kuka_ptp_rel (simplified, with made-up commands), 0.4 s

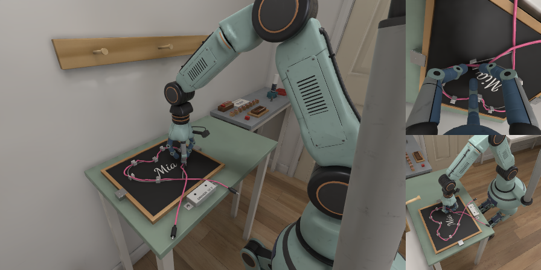R joints -6 15 108 -2 47 -78, 434 43 829, -1 0 -100, 9 100 -1, 26, tips 0 -21 146, 18 10 147, -19 11 146. Torso joints 129. Base. Camera -10 448 1271, 56 -66 -50, -75 -66 3

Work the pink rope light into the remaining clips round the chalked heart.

PTP_REL {A1 -0.16, A2 0.49, A3 0.39, A4 -0.11, A5 -0.87, A6 -1.07}
GRIP(26.8)
